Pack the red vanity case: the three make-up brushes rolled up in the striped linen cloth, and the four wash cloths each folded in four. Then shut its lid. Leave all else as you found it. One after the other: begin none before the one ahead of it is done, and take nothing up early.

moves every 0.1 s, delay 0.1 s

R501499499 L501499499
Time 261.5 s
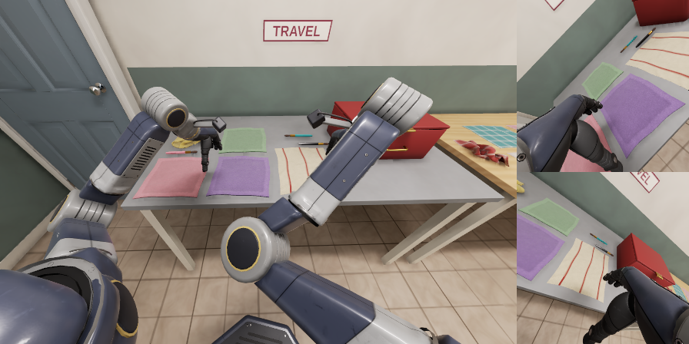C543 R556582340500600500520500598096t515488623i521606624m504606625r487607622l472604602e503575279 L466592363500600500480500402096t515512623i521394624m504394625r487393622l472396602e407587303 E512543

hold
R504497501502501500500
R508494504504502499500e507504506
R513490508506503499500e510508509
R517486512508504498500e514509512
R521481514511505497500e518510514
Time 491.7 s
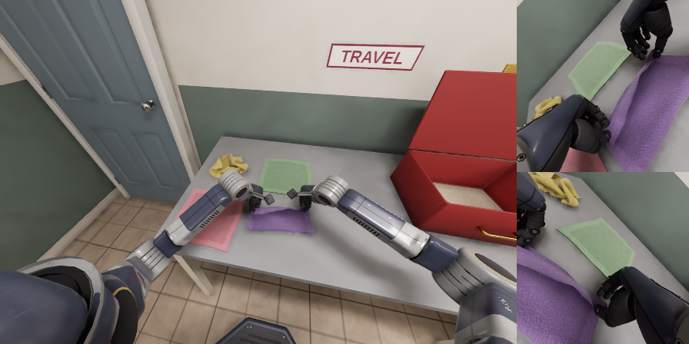C543 R550645351500600495498505600041t515519625i521575626m504577626r486576623l470579611e608598272 L500645351496600492456491411029t515474624i521431627m503430626r486427624l471429611e431623291 E512543

R500490498501499500500t500489499i500510499m500508499r502508498l502508498 L498489498t500510500i500492498m501493499r502496498l501492499
R500490498501498500500t500498500m500504500r501503499 L498490498t500502500i500498499l501495499
R500491497501497500500 L497491499501500500500t500499500r500496500
R500491497501497500500 L497491499502500500500
R501490497501496500500 L496491499
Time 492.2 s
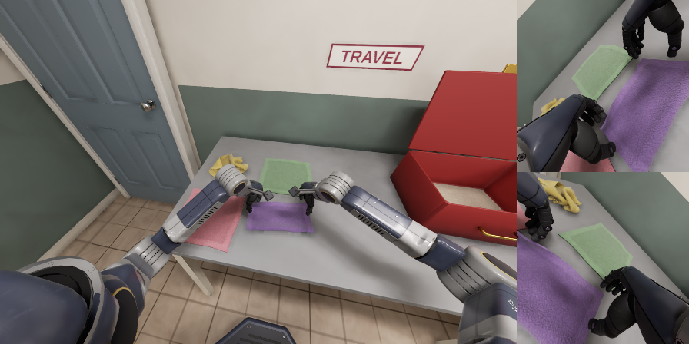C543 R550640350500600496493504600061t515509624i521584625m504585626r487584622l472586610e610596272 L499640351496600494456493411046t515484624i521423625m504423625r488423622l472421609e430622292 E512543

R501490497501496500500e505493499 L496491499501500499500
R501491497501496500500 L496491499502501499500
R501492496501496500500 L496491499
R502491496501496500500 L495491499501500499500
R502491496501496500500 L495491498502499499500
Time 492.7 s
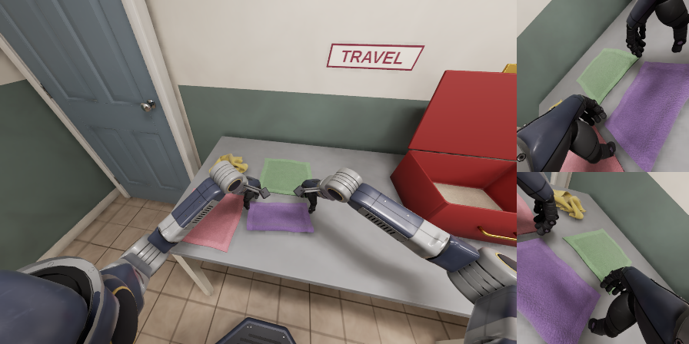C543 R551635348500600498486502599061t515509624i521584625m504585626r487584622l472586610e612594270 L497635351498600496455495411045t515484624i521423625m504423625r488423622l472421609e429621292 E512543

R501491496501496501500 L494491498
R502492495501496501500 L494492499501500499500
R502492495501496500500 L494492499
R501492495501496500500 L494492498502500499500
R501494496 L494493499
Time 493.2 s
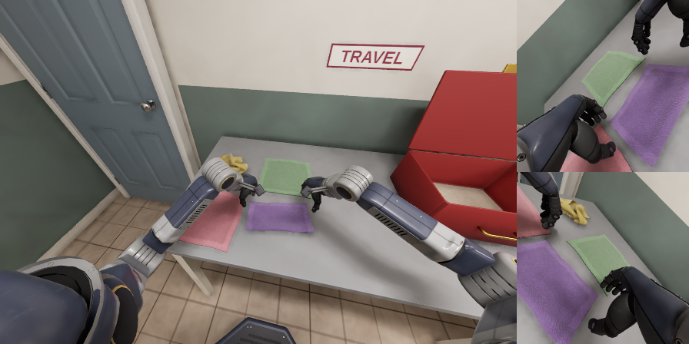C543 R552631346500600500478500598061t515509624i521584625m504585626r487584622l472586610e615593268 L494631350499600499456499410045t515484624i521423625m504423625r488423622l472421609e427621291 E512543

R501495497500498500500 L496496499
L498498499
hold
L500499499
hold
hold
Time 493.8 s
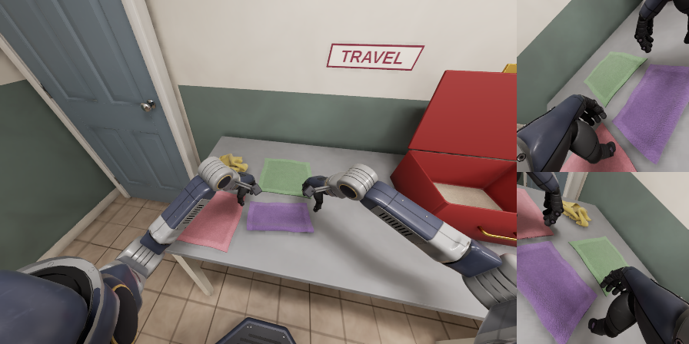C543 R552629346500600500476500597061t515509624i521584625m504585626r487584622l472586610e615592267 L493630351500600499456499410045t515484624i521423625m504423625r488423622l472421609e427621291 E512543

hold
R499502502500501500500t500509500i500491500m500491500r500492500l500493500 L502502502t500495500i500504500m500505500r500505500l500504500
R498506505t500513500i500488500m500488500r500488500l500489500 L505505504500499500500
R498509507500501500500t500512500i500488500m500488500r500488500l500490500 L507509506500498500500t500495500i500504500r500505500l500504500
R498511508500502500500t500502500i500499500m500499500r500494500l500494499 L508512508500497500500t500496500i500504500m500504500r500504500l500504500
R497512507t501513498i500493499m500496499r500496500l500495500 L508512507500497500500t499500500i500499500m500500501l500504500e504500504
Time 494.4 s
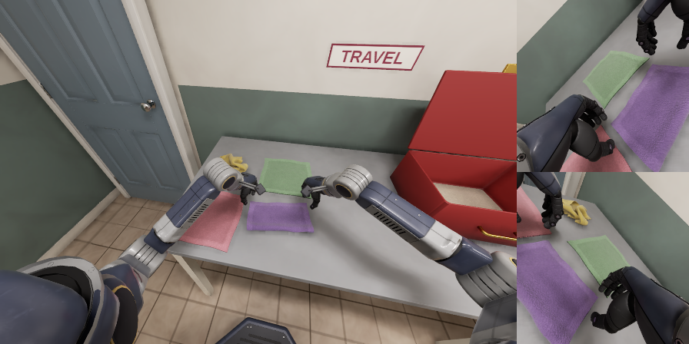C543 R551633349500600500478500598037t515521625i521573625m504573626r487572622l472575609e613594269 L496633354499600499458499409035t515478624i521428625m504428625r488428622l472425609e429621292 E512543

R497513507500501499500t500503500i500497500m500496500e495501506 L507512506500497500500t500491499i500504500m500502500e504500503
R498513506500502499500t500503500i500496500l500498500 L506513505500497500500t500498500i500502500m500502500e505501501
R498513505500502500500t501509498i500495499m500496499 L506514504500497500500t501491498i500505499m500503499
R498514504t500499500i500499500m500499500 L504514503500497500500t500502500i500501500m500501500
R499514503500501500500 L503514503500497500500
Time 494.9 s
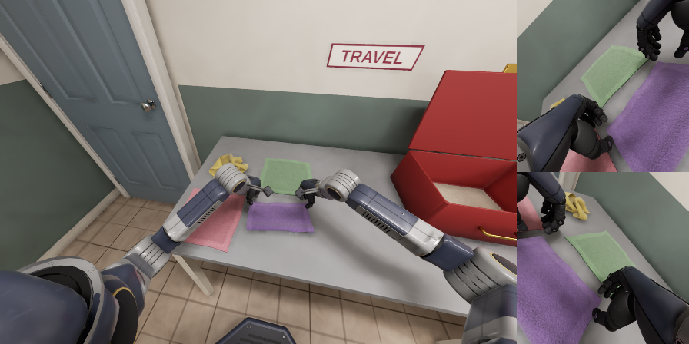C543 R550641353500600499481501598022t516530623i521567624m504568625r487570622l472572609e610596271 L499641357499600498464498407025t515471623i521432624m504431625r488430622l472428609e431622292 E512543

R499515502i500502501 L502515502i500499501
R499515502 L502515501t500502501
R499512500i500501500 L501511500
R499508499 L500507500
L499504499
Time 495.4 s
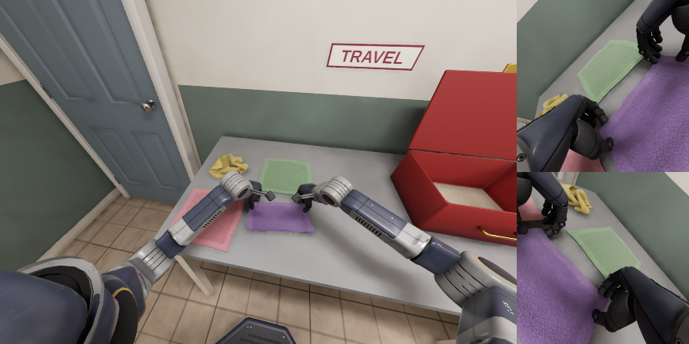C543 R550648354500600499482501598029t515525624i521569625m504569626r487570622l472572609e609600271 L500648358499600498465498406030t515476624i521431625m504431625r488430622l472428609e432624290 E512543

hold
L500499499
hold
R500500499
R500500499499500500500 L500500497
R499500499498500499500 L500500496
R499500498 L499500495499500500500
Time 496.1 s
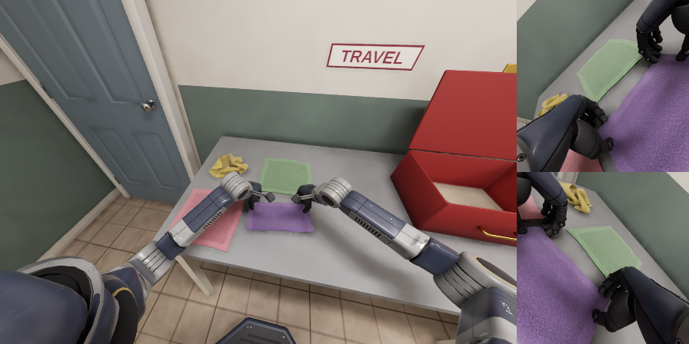C543 R550649354500600498482502598030t515525624i521569625m504569626r487570622l472572609e608599271 L500649357499600498465498406030t515476624i521431625m504431625r488430622l472428609e432625289 E512543

R499501498499500500500 L499501495
hold
hold
R500499499
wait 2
R500501499 L500500499
R500502499 L500501499
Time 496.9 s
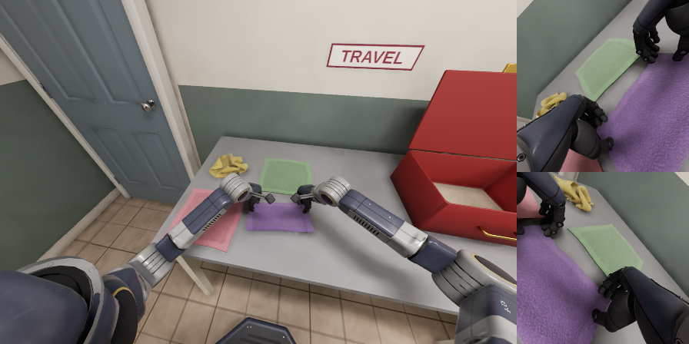C543 R549649353501600496482504598029t515525624i521569625m504569626r487570622l472572609e608599272 L500649356499600497465497406030t515475624i521431625m504431625r488430622l472428609e432625288 E512543

R500503499 L500502499
R500503499 L500502499
R500502499
L500501499
hold
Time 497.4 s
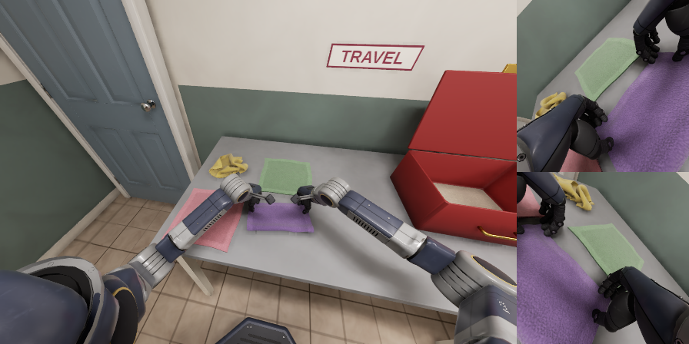C543 R549650354501600496482504598029t515525624i521569625m504569625r487570622l472572609e608600272 L500650356499600497465497406029t515475624i521431625m504431625r488430622l472428609e432626288 E512543

Rm500501500 Lt500501500
Rt500503501i500497501m500496500r500496500l500496500 Lt500496500i500504500m500504500r500505500l500504500
R500502499t500504500i500496500m500495500r500495500l500495500 L500501499t500495500i500505500m500505500l500505500
Rt500504500i500495500m500495500r500495500l500495500 Li500505500m500505500r500506500l500505500
Rt500506500i500493500m500495500r500495500l500495500 L499502500t500495500i500505500m500505500r500506500l500506500
Rm500495500r500495500l500495500 Lt501495500i500505500m500505500r500506500l500506500
Rt500505500i500494500m500495500r500495500l500495500 L500502500i500506500m500505500r500506500l500506500
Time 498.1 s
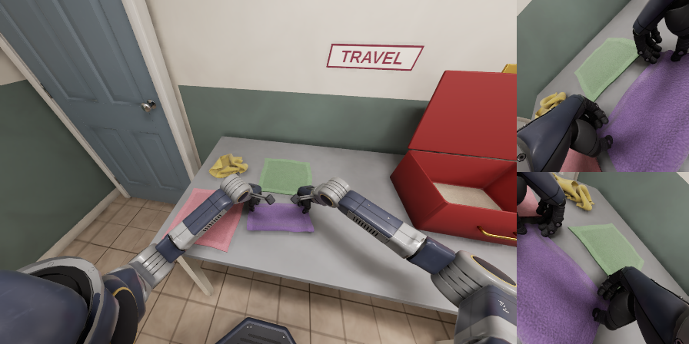C543 R549650354501600496482504598020t515528625i521563626m504563625r487564622l472565609e608600272 L500650356499600497465497406019t515471625i521437626m504437625r488438622l472435609e432626288 E512543

R500503499t500506500i500493500m500495500r500495500l500495500 L500503499t500494500i500506500m500505500r500506500l501506500
Rt500507500i500493500m500495500r500495500l500495500 Lt500494500i500506500m500505500r500506500l501506500
Rt500507500i500493500m500495500r500495500l500495500 L499502500t500494500i500507500m500505500r500506500l500506500
Rt501508499i500492499m500495500r500494500l500495500 Lt501499499i500507499m500506499r500506500l500506500
Rt501504499i500491498m500494500r500494500l500495500 Li500508499m500506500r500506500l500506500
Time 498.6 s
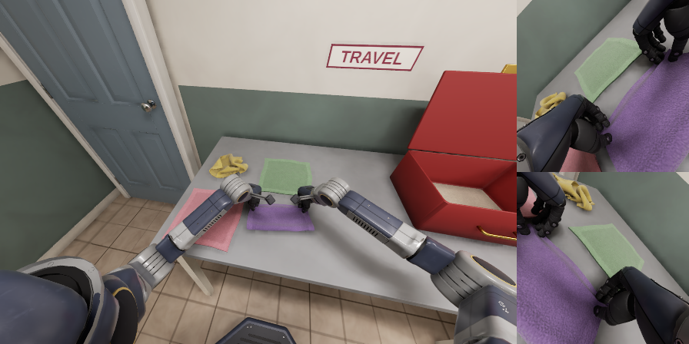C543 R549650354501600496481504598008t514532626i521555627m504555626r487556622l472558609e608600272 L500650356499600497465497406008t515467625i521444627m504444626r488447622l472445610e433626289 E512543

R500503500m500494500r500494500l500495500 Li500508498m500506499r500506499l500506500
Ri499496499m500494500r500494500l500495500 Lm500506499
R501502499t501512497i499494498m500498498l500495500 Lm500507499
Rt503526491i498487495m501495496 Lt501485496i499508497m501504498
Rt505538483i497480491m501492494 Lt502471490i498514494m501507496
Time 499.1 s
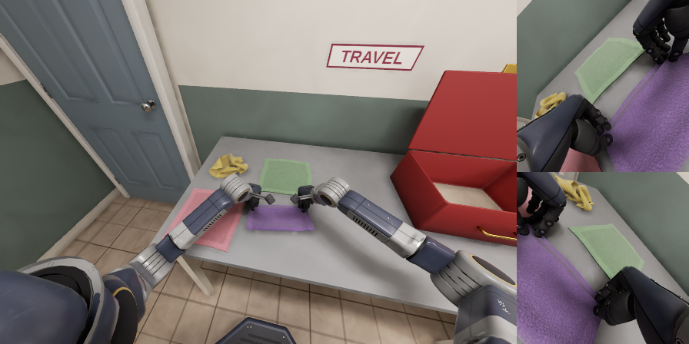C543 R549650354501600496481504598003t514533625i522551626m504551626r487548622l472550609e608600272 L500650356500600498465498406005t515470625i522450626m503450626r488453621l472451610e433626288 E512543

Rt505540481i497478490m501490495 L499503498t504462483i497520491m501509494
Rt505538481m501489494
L500503499t503464483m501512494
Lt504464483i497520490
Lt504463483
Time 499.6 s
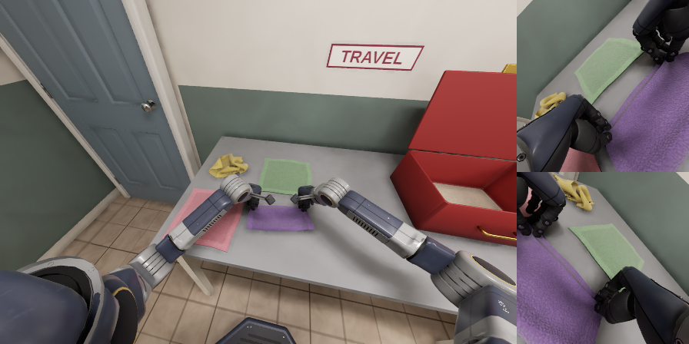C543 R549650354500600496481504598000t515537625i522551626m506552626r487547622l472549609e608600272 L500650356500600498465498406000t516466624i521451625m501450625r488453621l472451610e433626288 E512543

R500503500
hold
R501502499 L499502500m504512494
Lt504464482i498522489
L499503500
hold
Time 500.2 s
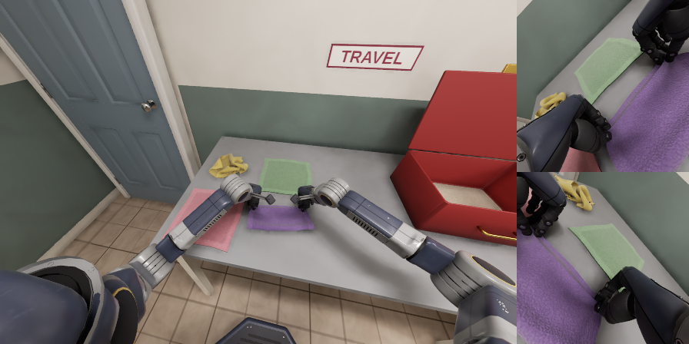C543 R549650354501600496481504598000t515537625i522551626m507552626r487547622l472549609e608600272 L500650356500600498465498406000t516464624i521450626m503449626r488453621l472451610e433626288 E512543

hold
R500497498501500500500 L499498498
R500492496503500500500 L499493496502499500500
R501486494504500500500 L499487493504499499500
R500481490505500501500 L498482490504500499500
R500479488m498488494 L498480489503500499500
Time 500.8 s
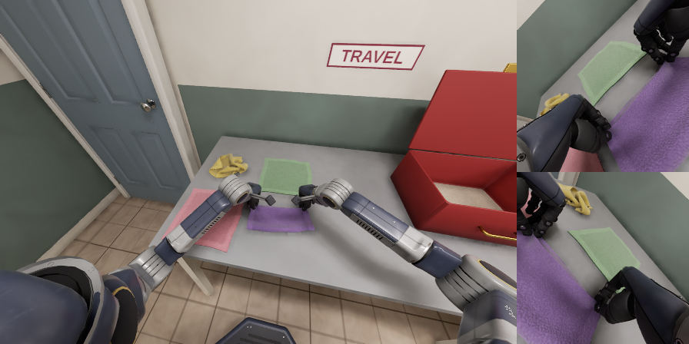C543 R549645351500600502481498598000t515537625i522551626m507552626r487547622l472549609e610600268 L500645353500600502465502406000t516464624i521449626m503450626r488453621l472451610e432627286 E512543

R499481488 L499481488
R499483487e506493498 L499483487
R499484485500500500500e506493497 L499484486
R499486483e506495496 L498485484
R498487483 L498487483
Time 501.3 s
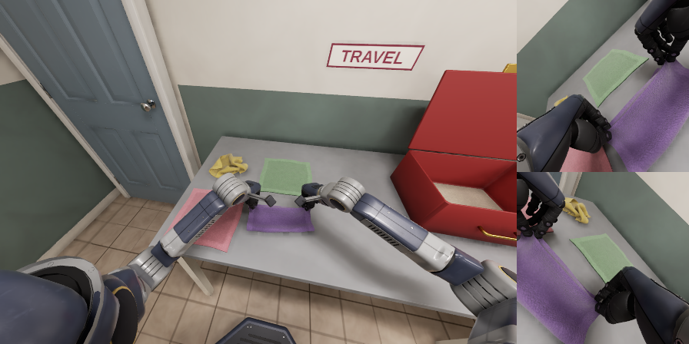C543 R549635344500600503482497598000t514537625i522551626m502552626r487547622l472549609e614598266 L499636346501600503466503406000t516464624i521449626m503450626r488453621l472451610e432626286 E512543

R498490481 L498490482
R499492481 L498492481
R499495484 L498494484e498500498
R499497488 L499497488
L499499494
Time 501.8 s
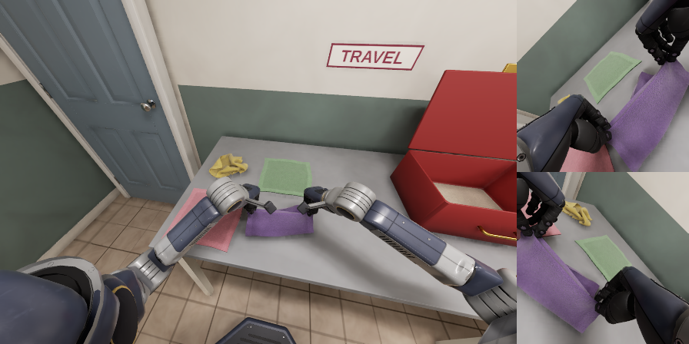C543 R548632335500600503482497598000t514537625i522551626m502552626r487547622l472549609e616598262 L499632338501600503466503406000t516464624i521449626m503450626r488453621l472451610e431627285 E512543

hold
R500499499
R500499499
hold
hold
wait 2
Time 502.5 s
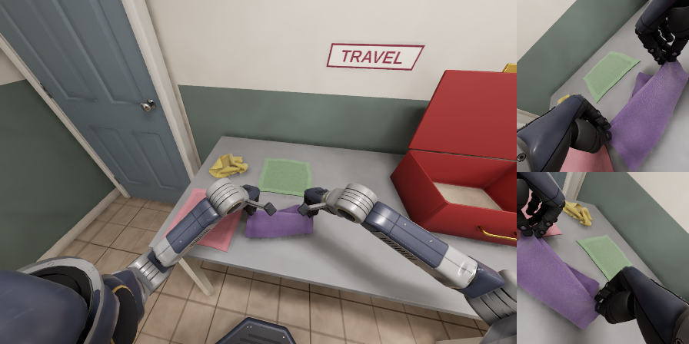C543 R548632335500600503481497598000t514537625i522551626m502552626r487547622l472549609e616598262 L499632338501600503466503406000t516464624i521449626m503450626r488453621l472451610e431627285 E512543

hold
R500501500 L500501503
R499502502 L501502508
R499503503 L501505513
R499504504501500500500 L501507515
R499505504 L501508515501501500500
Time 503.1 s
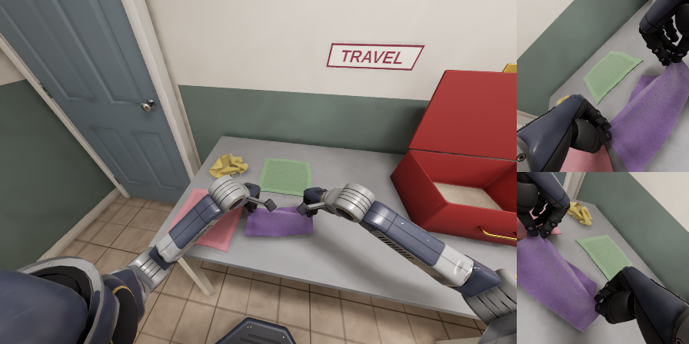C543 R548633337500600503482497598000t514537625i522551626m502552626r487547622l472549609e615599263 L499634343501600502466503406000t516464624i521449626m503450626r488453621l472451610e432626286 E512543

R500506504 L501509514
R500506505 L501511514
R500506505 L501512513
R500506505 L501513512
R500507505 L501514511
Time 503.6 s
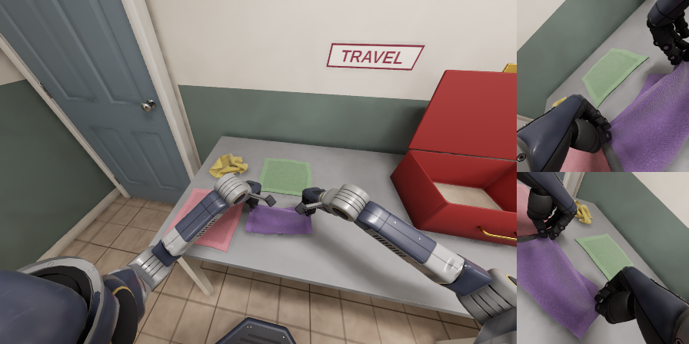C543 R548637340500600504482496598000t514537625i522551626m502552626r487547622l472549609e614600263 L500640351501600503465503406000t516464624i521449626m503450626r488453621l472451610e432626287 E512543

R500508505e498500502 L501515509e499500499
R500509504i497478489e498500502 L501516507
R501507504 L500513504
R500506503 L500509502
hold
